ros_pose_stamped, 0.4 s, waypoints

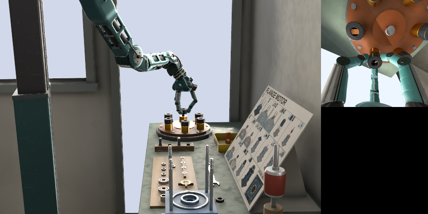R 506 282 87, 0 0 -100, -97 25 1, 29, tips 0 -23 151, 21 12 152, -18 11 151. Camera -9 -1375 505, 23 95 -23, 97 -24 -2
pose: {position: {x: 0.5062, y: 0.2822, z: 0.0865}, orientation: {x: 0.614, y: -0.790, z: -0.002, w: 0.001}}
gripper: {position: 0.0293}
thumb: {thumb_x: 0.0000, thumb_y: -0.0234, thumb_z: 0.1514}
index: {index_x: 0.0209, index_y: 0.0121, index_z: 0.1520}
middle: {middle_x: -0.0185, middle_y: 0.0107, middle_z: 0.1510}

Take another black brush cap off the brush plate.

pose: {position: {x: 0.4823, y: 0.2533, z: 0.1130}, orientation: {x: 0.614, y: -0.789, z: -0.002, w: 0.002}}
gripper: {position: 0.0144}
thumb: {thumb_x: 0.0000, thumb_y: -0.0060, thumb_z: 0.1433}
index: {index_x: -0.0041, index_y: -0.0029, index_z: 0.1370}
middle: {middle_x: 0.0030, middle_y: -0.0008, middle_z: 0.1385}
